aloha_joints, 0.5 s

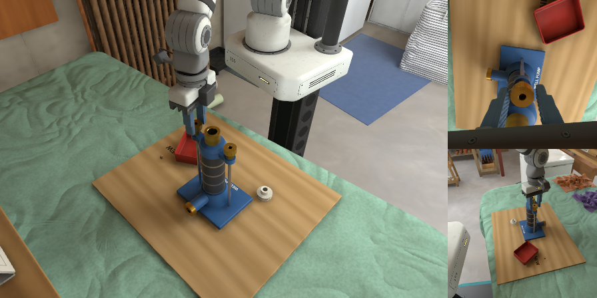R joints -28 28 108 0 44 96, 508 234 1035, 0 0 -100, -93 -36 0, 35. Torso joints 591. Camera 814 734 1538, -43 -56 -71, -79 61 0
[-0.482, 0.487, 1.882, 0.001, 0.775, 1.681, 0.32, 0.591]

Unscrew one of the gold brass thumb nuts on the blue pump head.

[-0.480, 0.488, 1.881, 0.006, 0.775, 2.715, 0.32, 0.591]
